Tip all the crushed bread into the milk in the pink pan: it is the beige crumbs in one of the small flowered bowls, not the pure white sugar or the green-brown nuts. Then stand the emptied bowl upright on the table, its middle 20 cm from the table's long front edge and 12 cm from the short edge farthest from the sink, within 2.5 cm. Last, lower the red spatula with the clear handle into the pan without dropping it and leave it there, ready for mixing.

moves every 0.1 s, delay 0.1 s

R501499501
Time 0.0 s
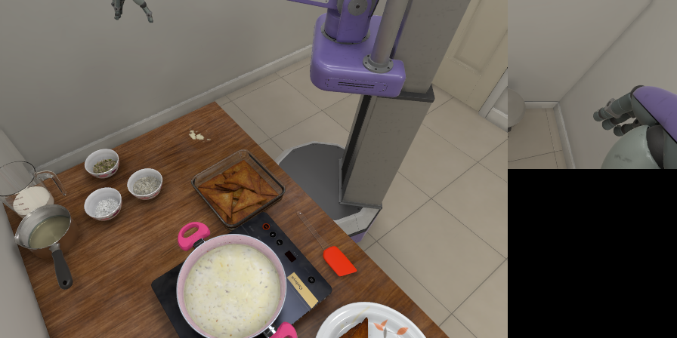C551 R403654533500600500401500515093t515490622i521603619m504605623r487605619l472601598e456608531

hold
Ri501500500r500493502l500498501
Ri502500500m501500500r500464501l501481507
Rm502500500r501442485l504457503
Rm502500500r503440464l509440482
Ri501500500r504463462l509453467
Rr503485473l507476471
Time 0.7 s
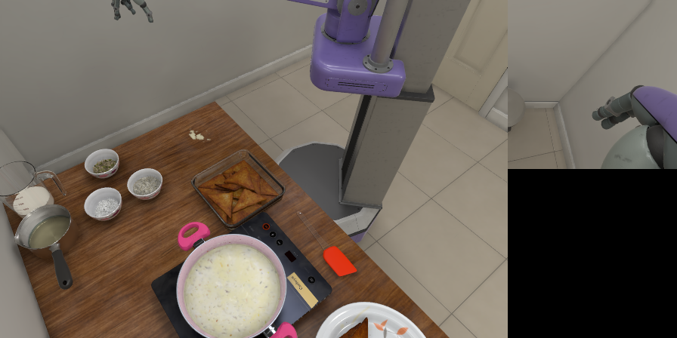C551 R403654533500600500401500515093t515490622i523603619m506605623r489547607l475557602e456608531

Rr501496488l502495487
Rr500499494l502498494
R504501492500498501500t500504500i500497501m500496500l501499497
R509505479499496502500t500507500i500494502m500493500
R514509464499493504500t500510500i500491503m500490500
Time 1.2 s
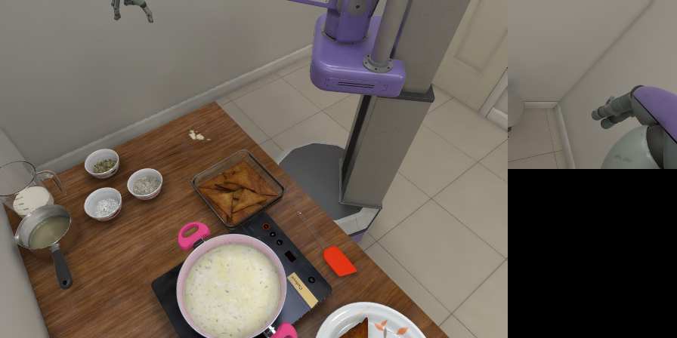C551 R403654532500600500401500515093t515491622i524603619m506604623r491532579l481533572e457608530

R517512453499490505500t500511500i500492502m500489500
R519513447499489505500t500511500i500491502m500489500
R520514446498489505500t500511500i500491501m500489500
R520514446498489505500t500510500i500490501m500489500
R520514446498488505500t500507500i500489500m500489500
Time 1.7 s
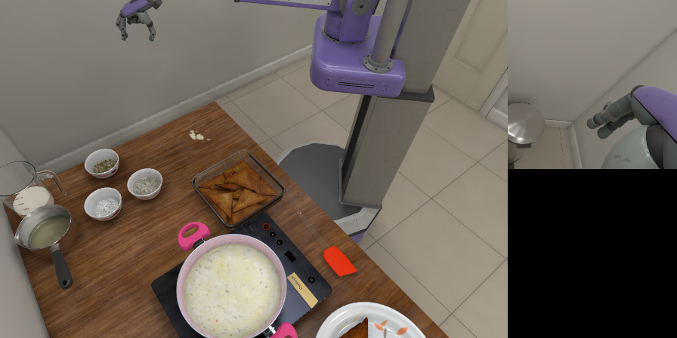C551 R410660510493600498400493500066t515507622i524589623m506588623r491532578l481532571e467615517

R520513446498488505500t500506500i500489500m500489500
R520514446498488505500t500505500i500490500m500495500
R520514446498489505500t500506500i500496500m500495500
R519514447498489505500t500507500i500496500
R520514446498489505500t500499499i500496499m500497499
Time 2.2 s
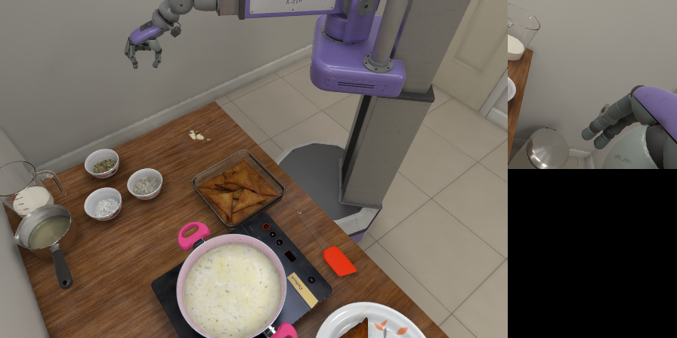C551 R419667484485599495403484482041t515518622i524574623m506574623r491532578l481532571e477623501

R519513447498488505500t501510497i499491499m500492498r500499496l501499497
R520514446498488505500t500501500i500499500m500499500r500499500l501500500
R519514446498488505500t500502501i500502501
R519515446498489505500t500505499i500499500m500499500r500500499l501500500
R518515448498489505500t499500500i500502500m500502500r500501500l501500501
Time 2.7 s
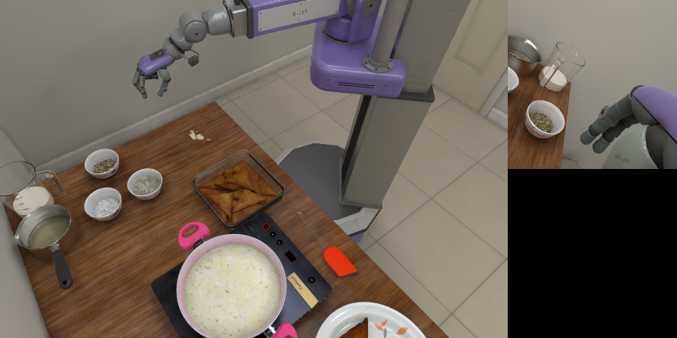C551 R428674458479597489410476464031t516523622i524570623m506570622r491531578l481532570e486631486

R518518448498489505500
R517521449498489505500
R515527452498490504500
R511534457498491503500r500499500
R506537468498493502500
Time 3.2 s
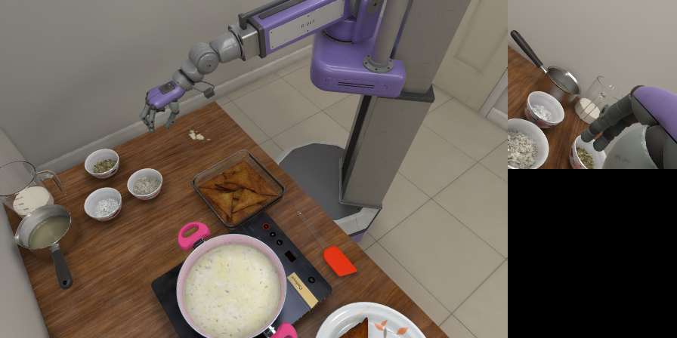C551 R436683433473595483419468450033t515524622i524571623m506572623r491532578l482532571e491641471

R501536481
R499526493r500500499
R499513498
hold
R500499501
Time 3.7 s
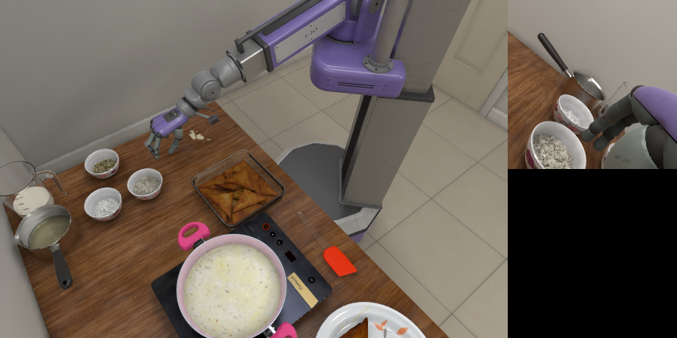C551 R437698423473594480423466446033t515523622i524572623m506572623r491531579l482532571e490654465

hold
R500499501500500501500
hold
R499504498
R495512495t501506499i500497500m500498500r500500498l501500499
R493521492t500501500i500499500m500499500r500500499l500501500
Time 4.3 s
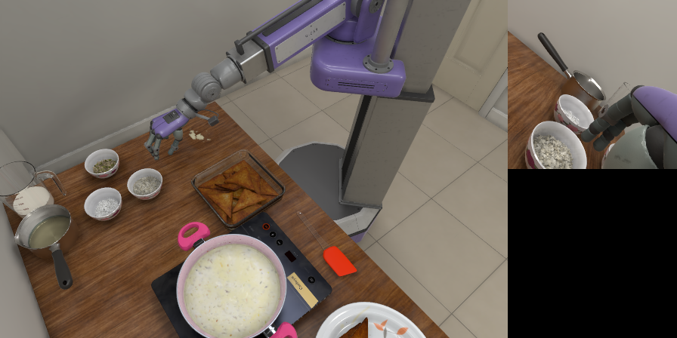C551 R436699422472594480423465446033t515523622i524571623m506572623r491531578l482532571e490655465

R492526492t500504500i500498500m500499500
R494525493t501510498i500495499m500495499r500499497l501500498
R496520496t500499500i500501500m500499500r500499500l501500501
R499513499t500496501i500502501r500500501
Ri500503501
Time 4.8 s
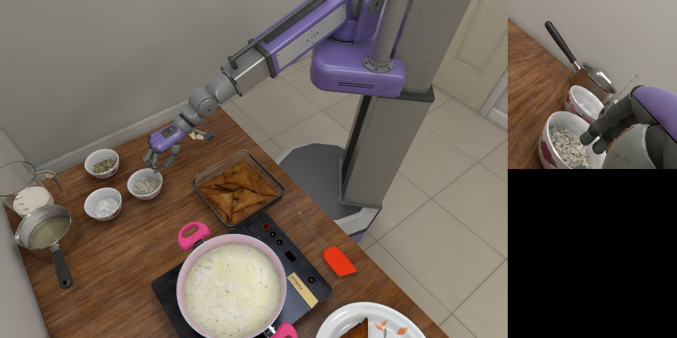C551 R433710419472594480423465446024t515529621i524569623m506568622r491531577l482532570e486664461

hold
R500499501
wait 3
R501498501r500500499
R501498502
hold
hold
